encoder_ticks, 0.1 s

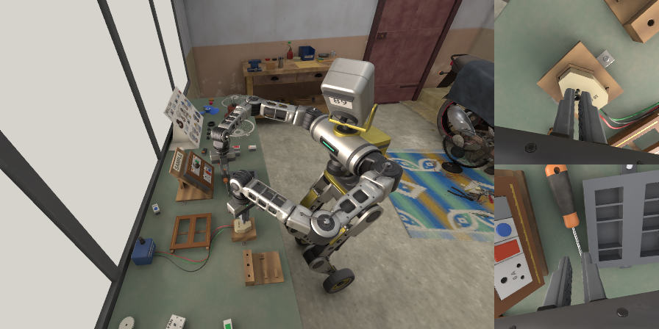R joints 101 40 -100 85 -82 87 -37, 509 -213 107, 1 0 -100, -99 15 -1, 13. L joints 80 18 -73 77 -102 102 165, 508 70 84, 0 0 -100, 95 32 0, 7. Torso joints 329. Base. Camera 651 597 808, -23 -74 -63, -94 34 -5
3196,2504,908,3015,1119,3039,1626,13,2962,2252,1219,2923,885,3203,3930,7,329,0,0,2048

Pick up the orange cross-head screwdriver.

3162,2518,889,3019,1097,3002,1587,13,2961,2251,1219,2923,885,3202,3929,0,329,0,0,2048
